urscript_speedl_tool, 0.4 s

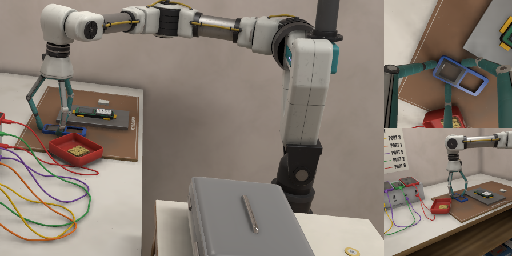R -294 577 1347, 0 100 0, 100 0 8, 56, tips 0 -32 200, 32 19 200, -29 17 199. Base. Camera 597, 6 36 93, 99 -15 0

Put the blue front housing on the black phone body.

speedl(in_tool([0.004, 0.002, -0.037, 0.00, 0.00, 0.00]), a=5)
rq_move(201)
set_thumb([0.000, 0.027, -0.009])
set_index([-0.039, -0.021, -0.011])
set_middle([0.036, -0.020, -0.011])
set_base([0.000, 0.000, 0.000])
